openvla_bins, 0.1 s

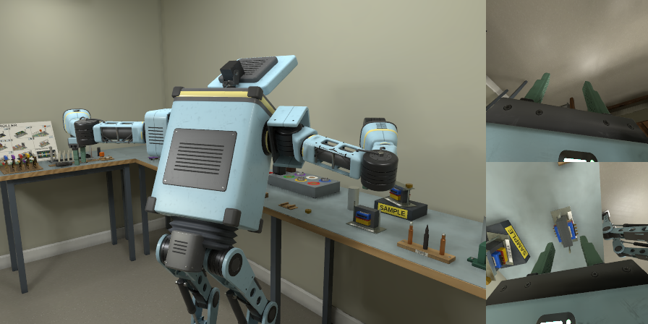R 464 82 1412, 1 98 20, -80 13 -58, 49. L -780 -4 1864, 1 98 20, 0 20 -98, 64. Base. Camera 541, -1 -98 -20

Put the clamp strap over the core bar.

128 128 128 128 128 128 115 128 128 128 128 128 128 148 128 127 121
